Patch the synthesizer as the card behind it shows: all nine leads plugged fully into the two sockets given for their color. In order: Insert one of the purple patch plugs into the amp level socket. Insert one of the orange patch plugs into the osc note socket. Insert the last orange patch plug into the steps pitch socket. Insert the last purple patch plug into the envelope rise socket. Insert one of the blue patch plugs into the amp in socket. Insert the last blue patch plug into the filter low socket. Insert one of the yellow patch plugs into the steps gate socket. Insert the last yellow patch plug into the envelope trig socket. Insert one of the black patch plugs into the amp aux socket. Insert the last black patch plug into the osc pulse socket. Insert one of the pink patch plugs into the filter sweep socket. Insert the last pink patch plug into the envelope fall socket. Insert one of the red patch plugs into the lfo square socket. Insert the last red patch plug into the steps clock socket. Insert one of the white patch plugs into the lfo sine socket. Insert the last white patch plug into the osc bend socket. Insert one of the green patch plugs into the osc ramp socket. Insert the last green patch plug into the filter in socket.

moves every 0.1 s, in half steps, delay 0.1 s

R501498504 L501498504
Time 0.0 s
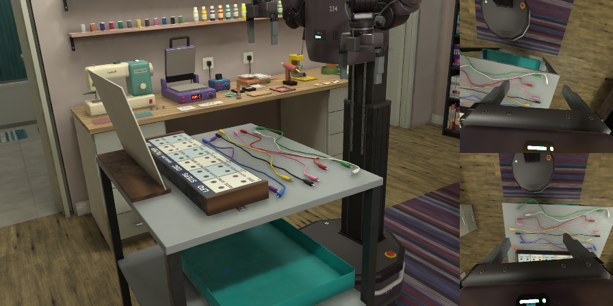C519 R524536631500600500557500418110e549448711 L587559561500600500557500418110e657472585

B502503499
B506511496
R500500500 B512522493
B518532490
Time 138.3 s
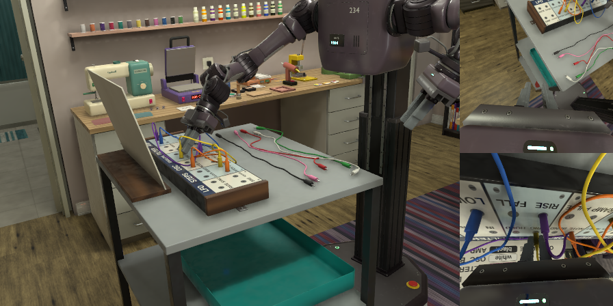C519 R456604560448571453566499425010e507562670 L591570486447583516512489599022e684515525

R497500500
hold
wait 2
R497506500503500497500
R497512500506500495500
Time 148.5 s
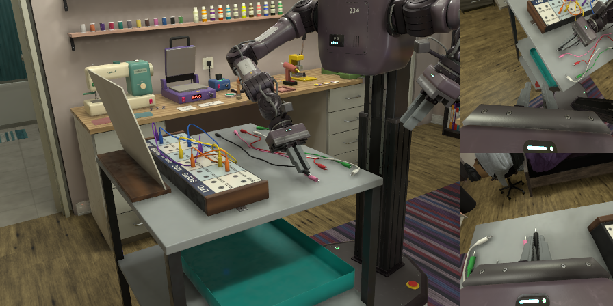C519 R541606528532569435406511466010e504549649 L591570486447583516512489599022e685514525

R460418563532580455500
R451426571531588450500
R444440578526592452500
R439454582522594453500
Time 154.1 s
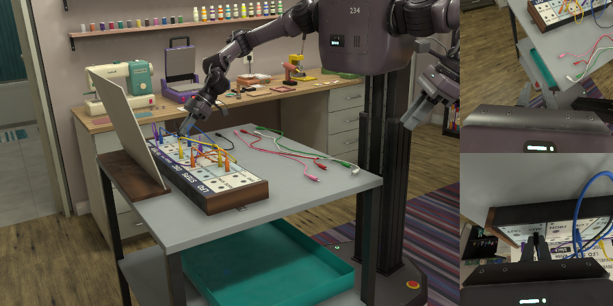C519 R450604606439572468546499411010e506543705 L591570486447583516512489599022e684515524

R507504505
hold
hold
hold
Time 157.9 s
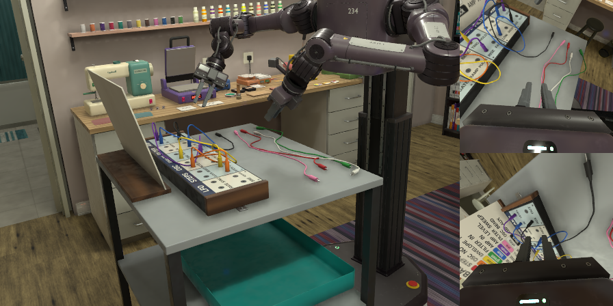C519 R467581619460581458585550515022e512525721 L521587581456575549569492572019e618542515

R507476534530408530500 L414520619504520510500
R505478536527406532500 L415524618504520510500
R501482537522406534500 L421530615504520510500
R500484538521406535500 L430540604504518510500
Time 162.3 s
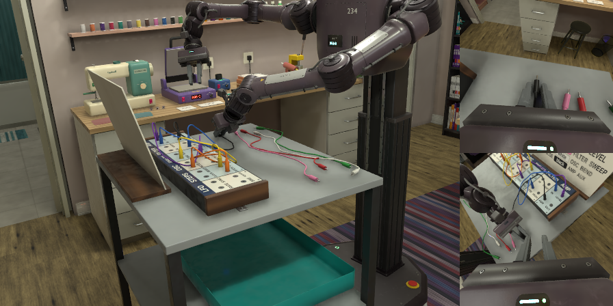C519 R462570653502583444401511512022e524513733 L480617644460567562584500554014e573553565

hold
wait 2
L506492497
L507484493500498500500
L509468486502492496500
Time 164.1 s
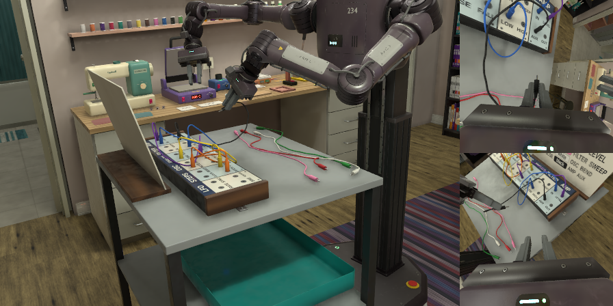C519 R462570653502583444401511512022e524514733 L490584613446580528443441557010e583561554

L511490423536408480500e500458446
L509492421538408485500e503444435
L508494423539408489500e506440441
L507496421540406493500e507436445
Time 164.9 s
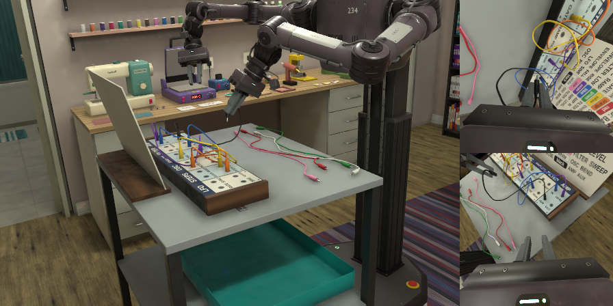C519 R462570653502583444401511512022e524514733 L492581580441580496445455430010e586541533

L468498432539410516500e491506511
L456502440540412520500e485516522
L450510448537418523500e483526532
L454526458527436521500e489532529
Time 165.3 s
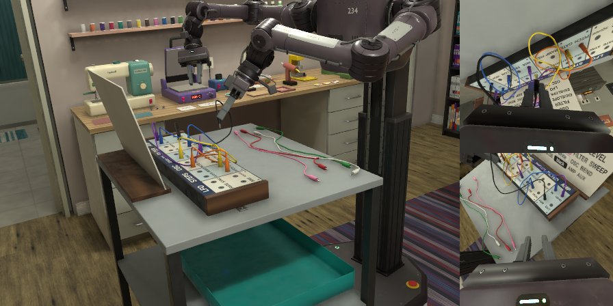C519 R462570653502583444401511512022e524514733 L484582565441578479509480402010e585541534

L465546467520454517500e496526520
L481554479512474510500
L493552493504490504500
L501546499
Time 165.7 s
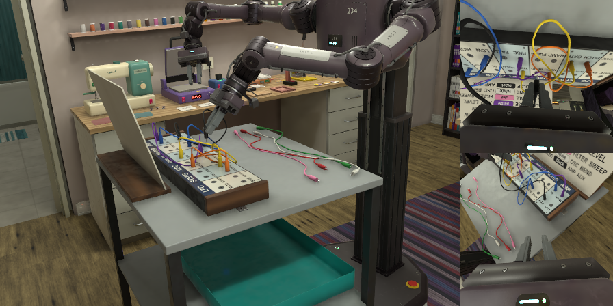C519 R462570653502583444401511512022e524514733 L475590557441575469546499411010e584546539

L503534500
L503520500
L504510502501500501500
hold
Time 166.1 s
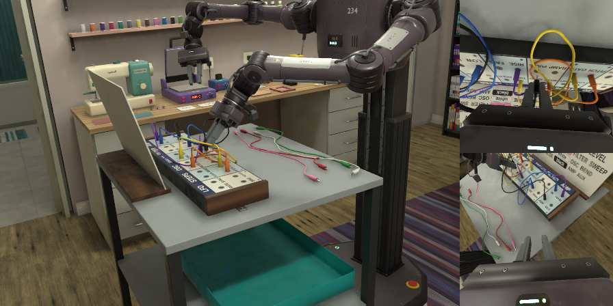C519 R462570653502583444401511512022e524514733 L475599557441575469547499412010e585548539

hold
L503498500
hold
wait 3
L503502500501500501500
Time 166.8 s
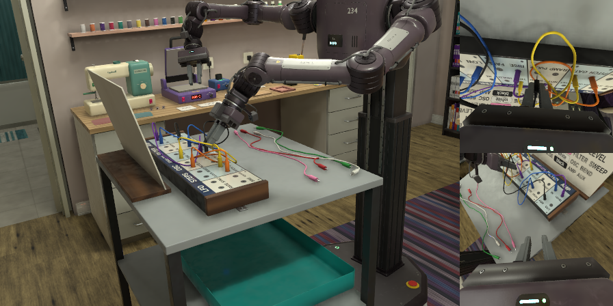C519 R462570653502583444401511512022e524514733 L475599557441574469547500412010e585549539

L503506500503500503500
L504510499
L504512499
L503512500
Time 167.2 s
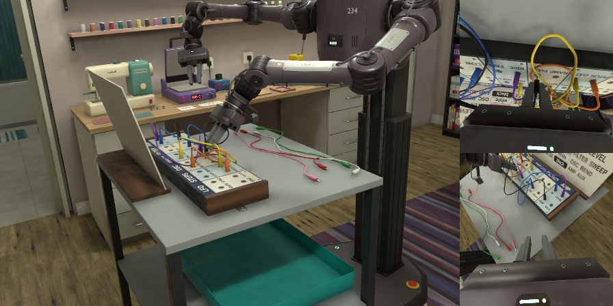C519 R462570653502583444401511512022e524514733 L475601557440574470547502412010e586549538

L503514500
L504518499
L504524499
L506528500
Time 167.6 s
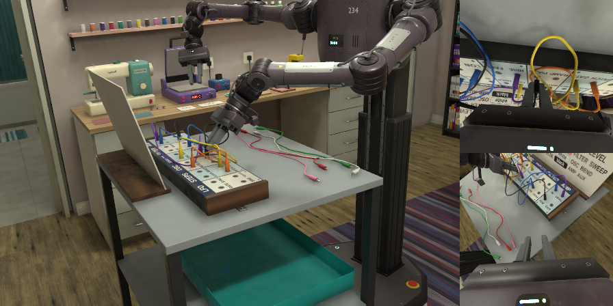C519 R463570653502583444401511512022e524514733 L475603557439573469547502412010e586550538

L506528500
L506534500
L506540500
L506546500
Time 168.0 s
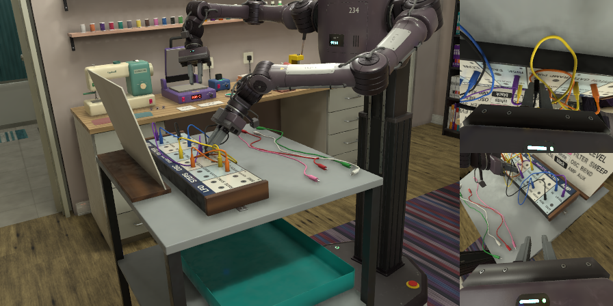C519 R463570653502583444401511512022e524514733 L475603557438572468547502412010e587550538

L506550500
L506556500
L506560500
L506560500
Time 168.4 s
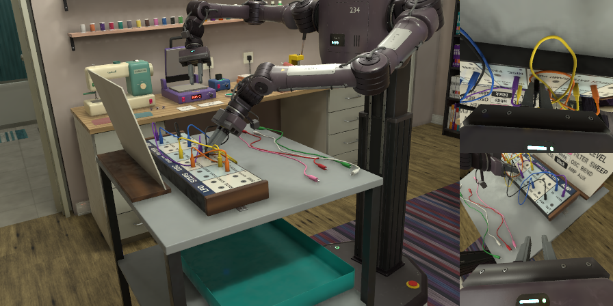C519 R463570653502583444401511512022e523514732 L475604557437571468548502412010e587550538

L506558500
L506550500
L506542500e495502507
L506532500
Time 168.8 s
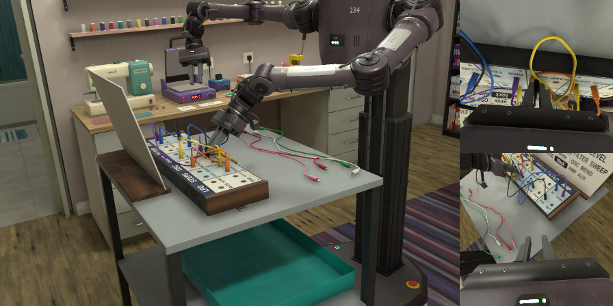C519 R463570653502583444401511512022e524514732 L475604557437571468548502412010e587550538

L504522499
L504514499
L503508500
L503506500
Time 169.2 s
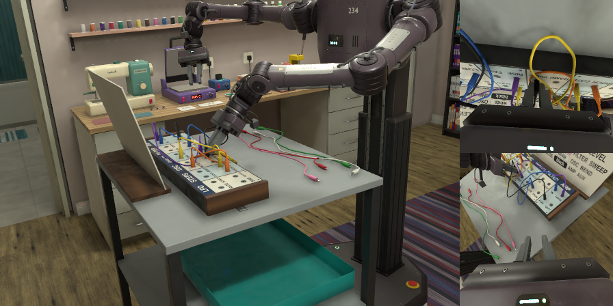C519 R462571653502583444401511512022e524514733 L475604557439573469547502412010e586550538

hold
hold
hold
L503498500500500500500
hold
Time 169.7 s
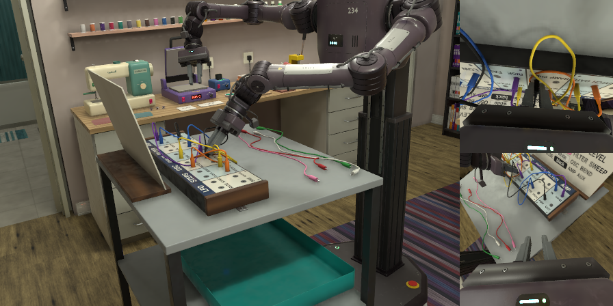C519 R462570653502583444401511512022e524514733 L475604557440574469547502412010e586550538

hold
hold
L503498500500500500512
hold
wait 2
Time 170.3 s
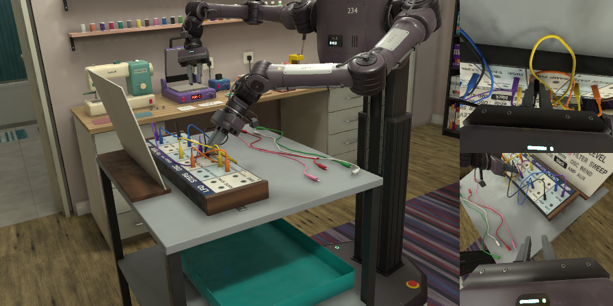C519 R462570653502583444401511512022e524514733 L475604557440574469547501412010e586550538

hold
hold
R504498499
R509500492500498500500
R517502480499496499500
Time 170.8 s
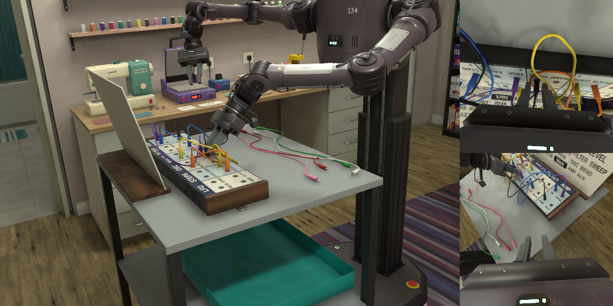C519 R463570653502583444401511512022e524514733 L475604557440574469547501412022e586550538

R535508455497492500500 L508496500
R554514429496488501500 L517490504
R570520407496484501500 L533468513
R580524392494482503500 L551444524501502499500
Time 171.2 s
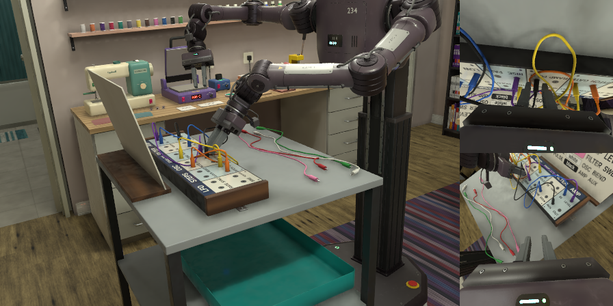C519 R471573641507582443401511505022e522516731 L477602558440574469547501412022e588551537

R586524387491482502500 L567426529497508497500e513512496
R586524387493484501500 L579416528490516492500e504510502
R574520400493486501500 L579426512482528489500e503494492
R562516417494486503500 L568442495475538487500e506436454
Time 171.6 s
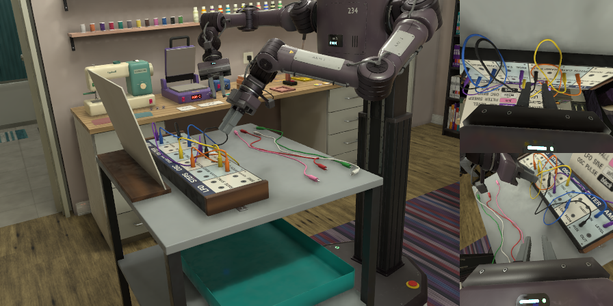C519 R487578619513579440401510492022e516521725 L490588564440574471541498409022e590553536

R554514426494488503500 L567454485472544485500e516386429
R562518417493488501500 L579464466464556478500e546384420
R576522399493486501500 L596474439455574474500e592420419
R583522386491484502500 L604482424452586474500e627456428
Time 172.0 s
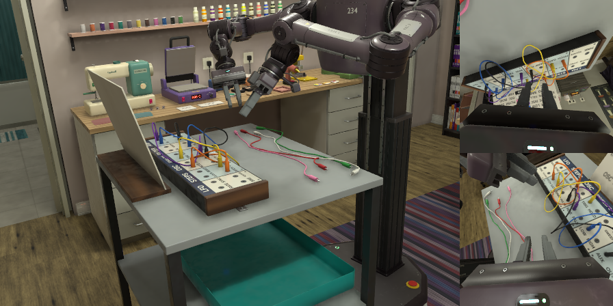C519 R500582600518576438402509482022e508530715 L505578560439575476506474404022e596535522

R585524385491482502500 L602488418452590476500e644472442
R582524391491484502500 L594490420450588481500
R577522395491486502500 L590492424451586485500
R574524400491486502500e491536395 L590492426453586486500
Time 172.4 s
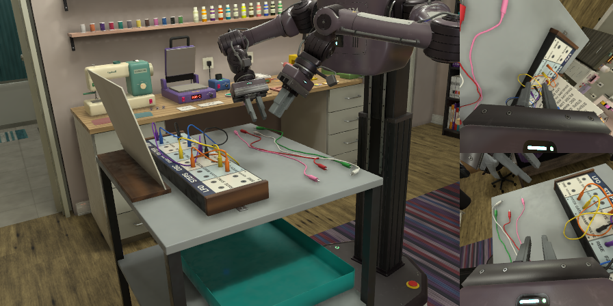C519 R521589572526573436406506468022e500545688 L529575541440579488438445445022e636526508

R571530403491484502500 L588492425454586488500
R567536407490486504500 L587492423454586491500
R558544418491488502500 L588492425454586494500
R549550432493490501500 L587492426453586496500
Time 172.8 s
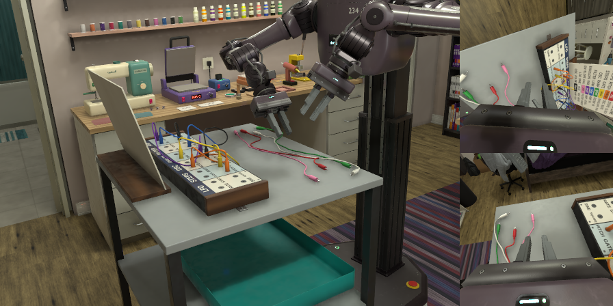C519 R536596550532569435410502457022e502552667 L549573524442582498419443515022e664521513

R533548451494494500500 L586492428456586499500
R519542467 L583492430457584501500
R509530481497500500500 L581492432457584504500
R506518492 L580492433459582505500
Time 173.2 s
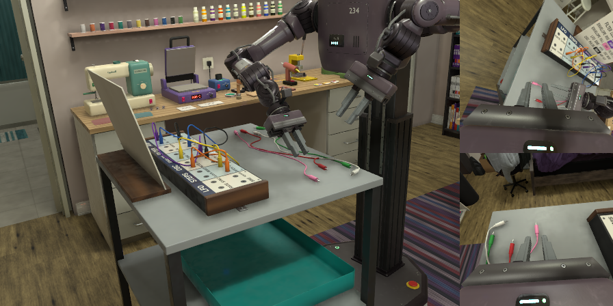C519 R543605540535567435412500453022e505556659 L565572509444582506444456570022e678518520

R503508497 L578492434460578507500
L575494437466570507500
L566494442473556506500
L552494456483534505500
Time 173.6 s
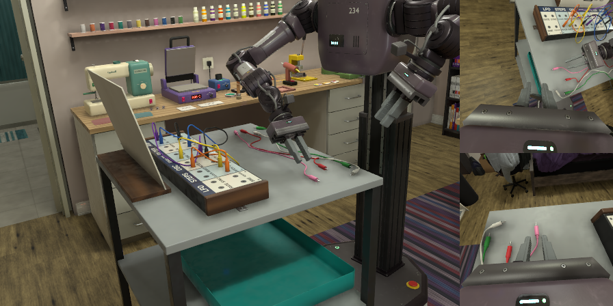C519 R544608538535567434412500453022e506557658 L583571494446583515496480598022e684516524

L537494472491516502500
L522496485
L512498495
hold
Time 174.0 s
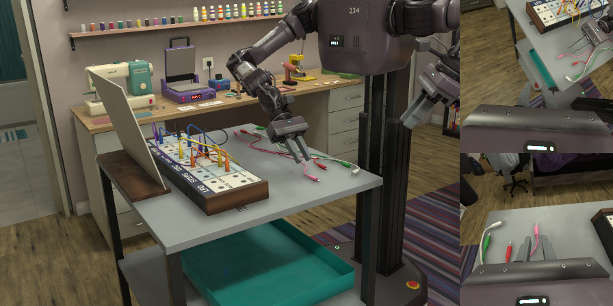C519 R544608538535567434412500453022e506557658 L592570486446583517513488598022e685516525

L501500501
hold
hold
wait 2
R498498504 L498496507
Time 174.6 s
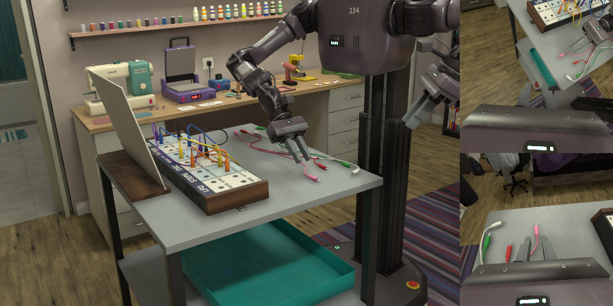C519 R544608538535567434412500453022e506557658 L592570485447583517513488599022e685516525

R495498507 L497496508
L497498506
hold
hold
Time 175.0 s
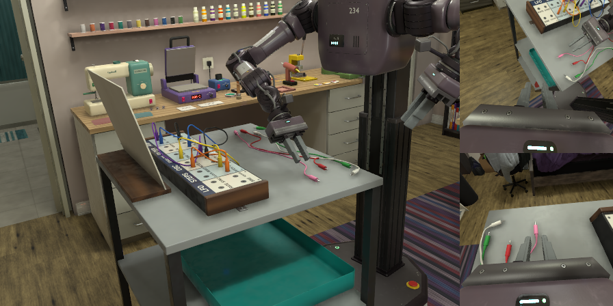C519 R543608539535567434412500453022e506557659 L592570486446583517513488599022e685516525

R507504493
R512510484
R517518474500498500500
R519526467
